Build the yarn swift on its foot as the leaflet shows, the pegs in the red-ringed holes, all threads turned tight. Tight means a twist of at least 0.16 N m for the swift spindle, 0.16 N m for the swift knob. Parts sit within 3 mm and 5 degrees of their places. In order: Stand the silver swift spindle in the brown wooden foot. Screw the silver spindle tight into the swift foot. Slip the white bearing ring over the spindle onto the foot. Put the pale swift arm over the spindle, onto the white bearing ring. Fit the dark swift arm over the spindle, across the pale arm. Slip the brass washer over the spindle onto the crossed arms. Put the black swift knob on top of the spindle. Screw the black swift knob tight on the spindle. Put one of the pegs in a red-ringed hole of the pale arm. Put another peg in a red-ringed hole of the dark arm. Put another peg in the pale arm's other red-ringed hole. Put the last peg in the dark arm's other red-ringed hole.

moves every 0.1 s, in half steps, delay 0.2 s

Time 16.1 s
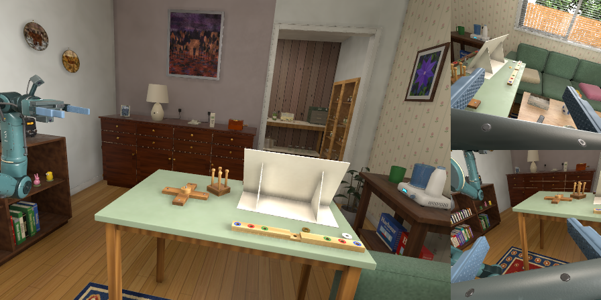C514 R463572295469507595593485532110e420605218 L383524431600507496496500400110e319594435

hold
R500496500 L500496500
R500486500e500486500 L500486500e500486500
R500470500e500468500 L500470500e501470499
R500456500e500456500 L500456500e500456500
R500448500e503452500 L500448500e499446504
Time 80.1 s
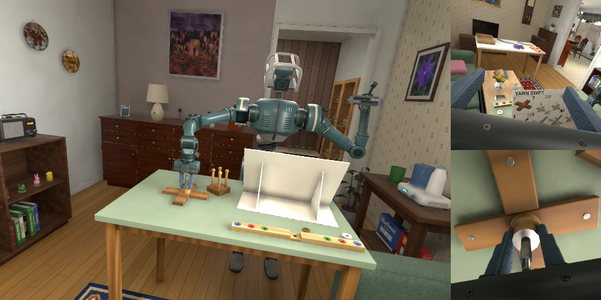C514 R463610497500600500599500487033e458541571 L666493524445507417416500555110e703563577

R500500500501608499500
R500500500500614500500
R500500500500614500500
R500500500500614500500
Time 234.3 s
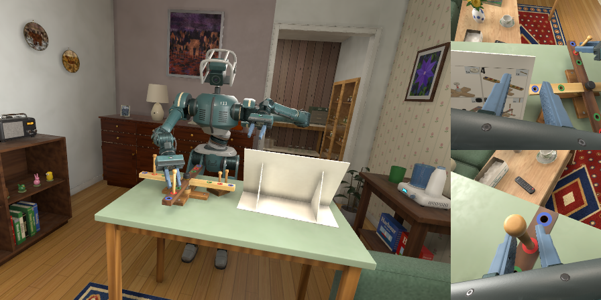C514 R458591455535571438413500451032e415564559 L535543501469564430409501541042e615524578

R491478519
R485464539500498500500
R485458563500494500500
R497470588500488500500
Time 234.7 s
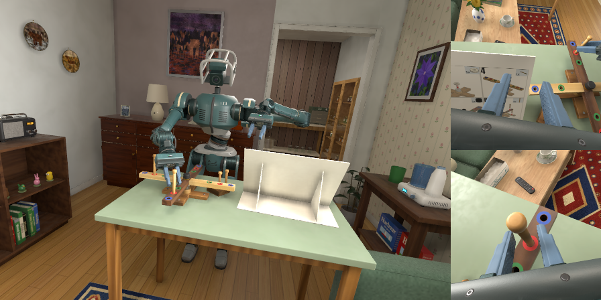C514 R457588458535571438413500451032e411565561 L535543501469564430409501541042e615524578

R517490604500484500500
R541502605500484500500
R560502596500484500500e494538538
R576502589500484500500
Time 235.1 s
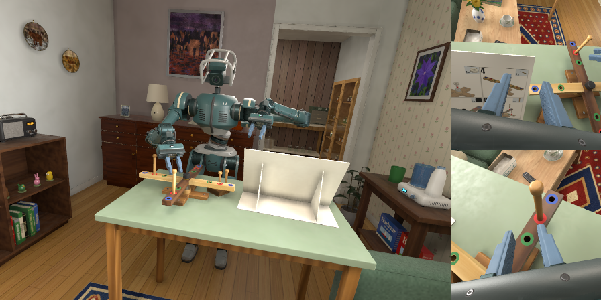C514 R457583474539570440417499445032e403571568 L535543501469564430409501541042e615524578

R584502583501484499500
R590506577501480499500
R595510571500476500500
R596514561500474500500
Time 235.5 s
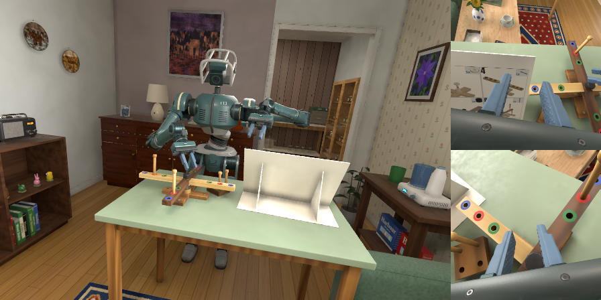C514 R472583492545570445423499436032e403577574 L535543501469564430409501541042e615524578

R593514553501474499500
R573512539501478499500
R552510527499484499500
R527504512
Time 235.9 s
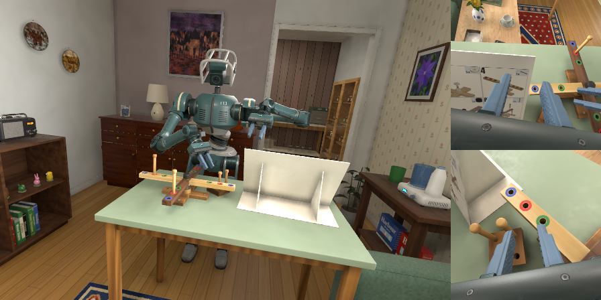C514 R494586506556570455437500422032e412580574 L535543501469564430409501541042e615524578

R510502504
hold
hold
R504516496
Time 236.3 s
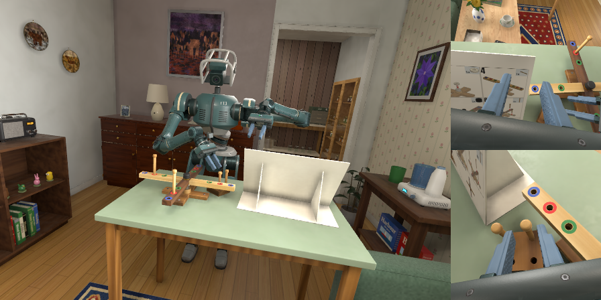C514 R499587509558569457441500419032e413581574 L535543501469564430409501541042e615524578

R510534493
R515548490
R517554488
R517558488
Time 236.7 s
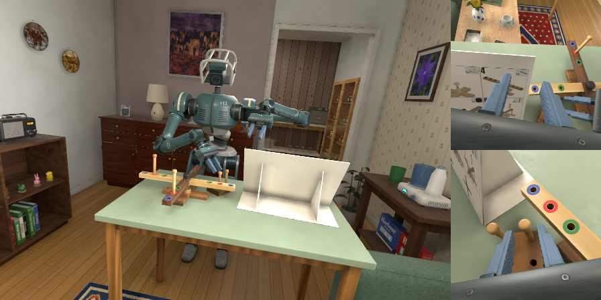C514 R500593507558569457441500419032e414582575 L535543501469564430409501541042e615524578

R515556487
R512546490e519512509
R510534493
R506518497501500499500
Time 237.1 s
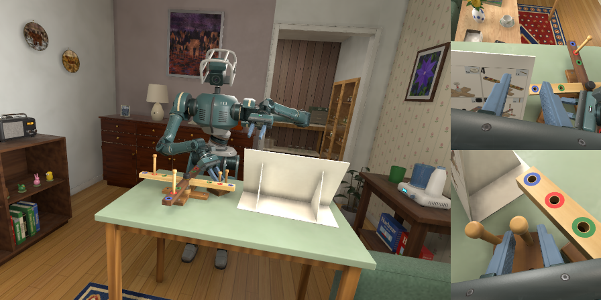C514 R504604505558569458441500419032e418584577 L535543501469564430409501541042e615524578

hold
R500500500
hold
R500500500500500500468
hold
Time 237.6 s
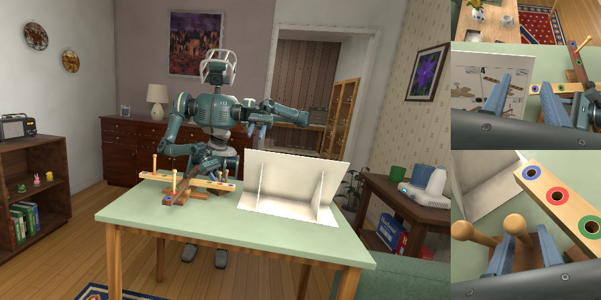C514 R504606504559569458441501419032e419585578 L535543501469564430409501541042e615524578

hold
hold
hold
hold
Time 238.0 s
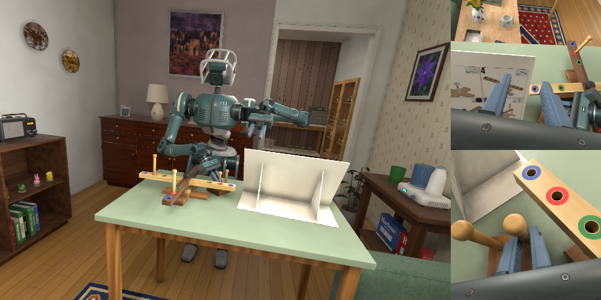C514 R504606504559569458441501419011e419585578 L535543501469564430409501541042e615524578

R500496500
R500486500
R500470500
R500446500
R499422499500502500500
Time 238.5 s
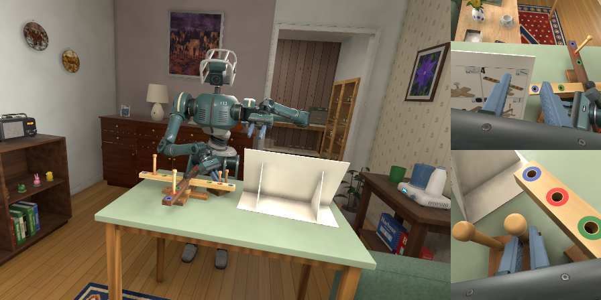C514 R504604504559569458441501419011e419584577 L535543501469564430409501541042e615524578

R494404497500506503500
R487396496500510503500
R483392495500512500500
R480392495500514500500e510464466
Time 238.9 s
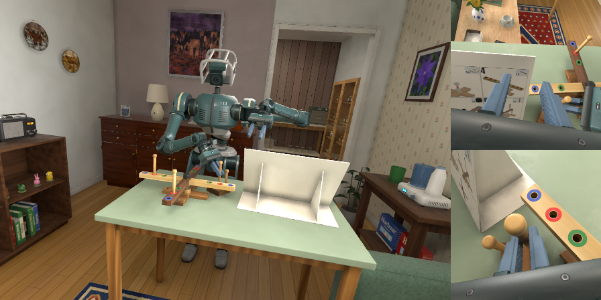C514 R504588504557570456439500421011e419579570 L535543501469564430409501541042e615524578

R480394495500514500500e516460463
R483394495499516501500e516454460
R481394493499516501500e516446457
R481392493499516501500e517440459
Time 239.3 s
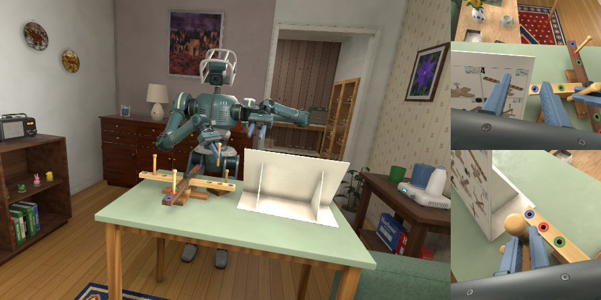C514 R500568503553570452432500426011e420573565 L535543501469564430409501541042e615524578

R481392493501516501500e509424456
R486396489501520501500e492402454
R497420477499528501500e489398459
R508452469497538503500e499408469
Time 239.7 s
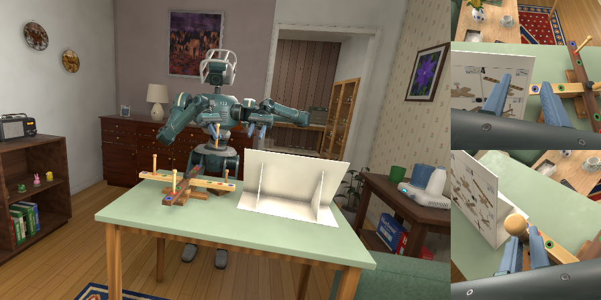C514 R496546502546570445424499435011e423560556 L535543501469564430409501541042e615524578

R515488464499546504500e514422477
R518520467500548503500e519442485
R516560474499538501500e514476494
R515590481499524501500e506516503
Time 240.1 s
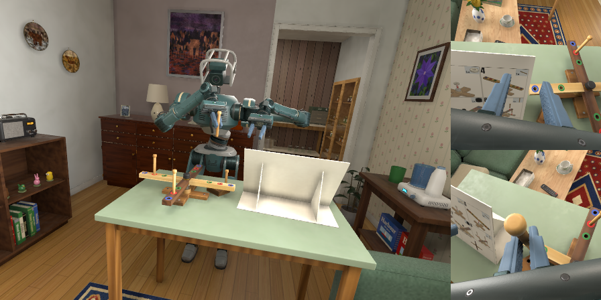C514 R497534496529571435410497456011e423540549 L535543501469564430409501541042e615524578

R514606485500512500500e497528506
R514608488500506500500e496532507
R512608490500504500500
R514608491501504501500e504536510
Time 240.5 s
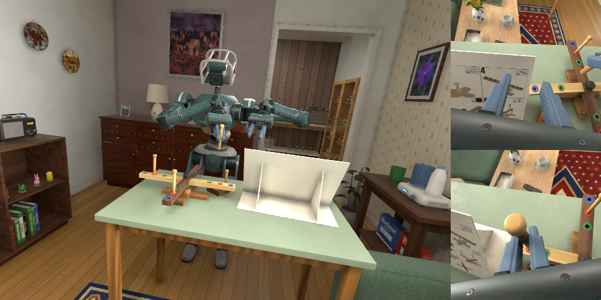C514 R500553491514570430403495476011e424541549 L535543500469564430409501541042e615524578

R514602491500504500500e504524507
R513592493e506512503
R510574496501502499500e506502500
R507548496
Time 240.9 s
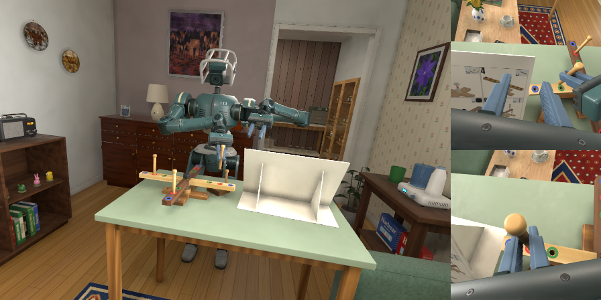C514 R502573489512570430402495479011e425546550 L535543501469564430409501541042e615524578

R503524497
hold
hold
R500498500
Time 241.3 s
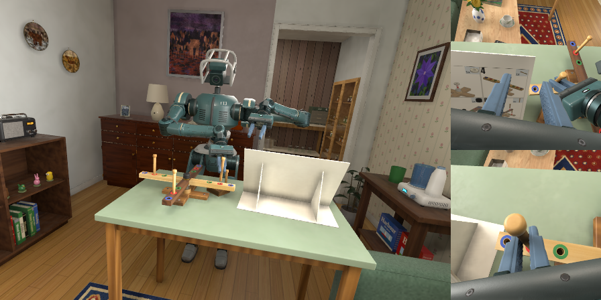C514 R504584489511571430402496480011e426548550 L535543501469564430409501541042e615524578

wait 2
R500502500
R499506499
R498510496
R498510496
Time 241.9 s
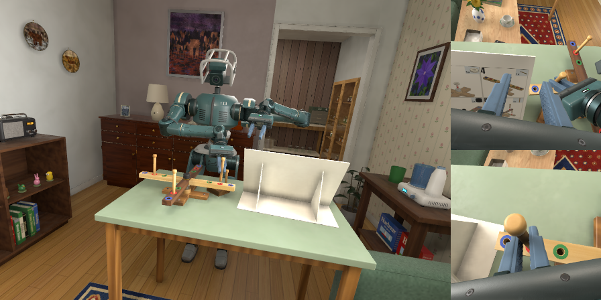C514 R504585488512571430402496480011e426548551 L535543501469564430409501541042e615524578

R499510499
R499510499
R499510499
R500510500
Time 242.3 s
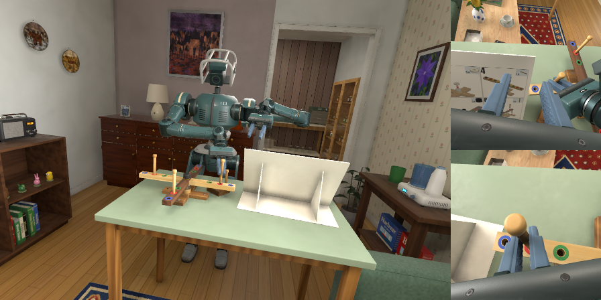C514 R504586488511571430402496479011e426549551 L535543501469564430409501541042e615524578

R500510500
R500510500
R500512500
R500512500e503494497
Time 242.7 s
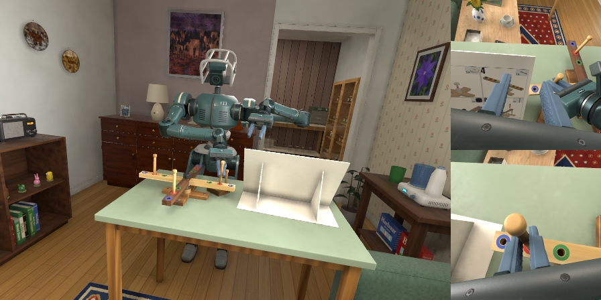C514 R503589488512571430402496479011e426550551 L535543501469564430409501541042e615524578

R500510500e501488496
R500508500e503486494
R500512500e500492497
R500512500
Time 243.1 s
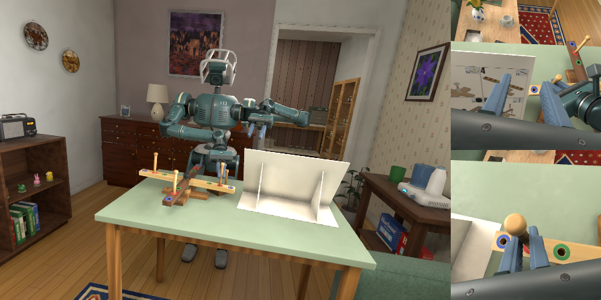C514 R504591488511571430402496480011e426548551 L535543501469564430409501541042e615524578

R500510500
R500512500
R500512500
R500510500
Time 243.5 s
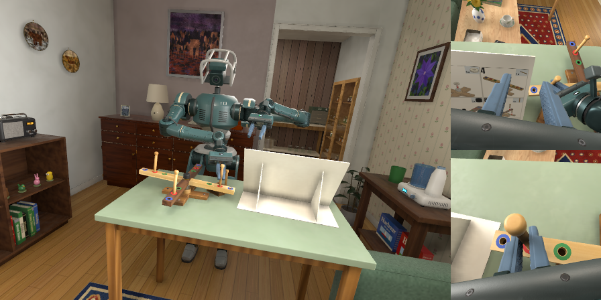C514 R503593488511571430402496480011e426548551 L535543501469564430409501541042e615524578

R500508500
R500510500
R500512500
R500500500
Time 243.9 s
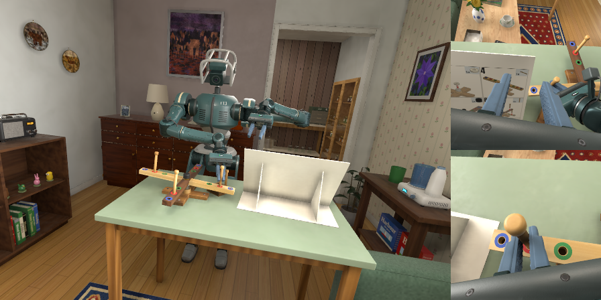C514 R503594488511571430402496479011e427549551 L535543501469564430409501541042e615524578

hold
hold
hold
hold
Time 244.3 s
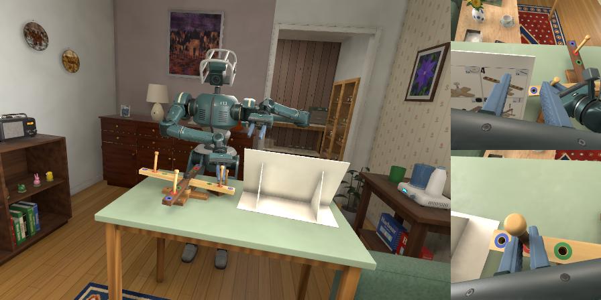C514 R503594488511571430402496479011e427549551 L535543501469564430409501541042e615524578

hold
R499494499500500497500
R499486499497500494500
R497482500497500494500
R499484501497500494500
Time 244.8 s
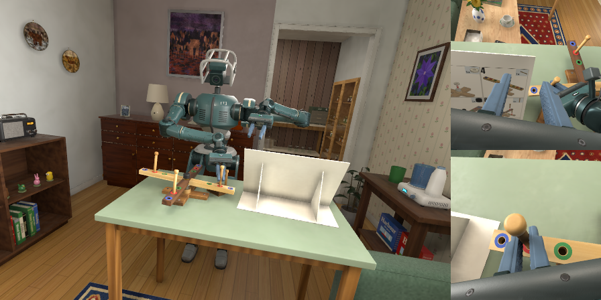C514 R503593488512570430402497479011e426549551 L535543501469564430409501541042e615524578

hold
hold
R500500500
hold
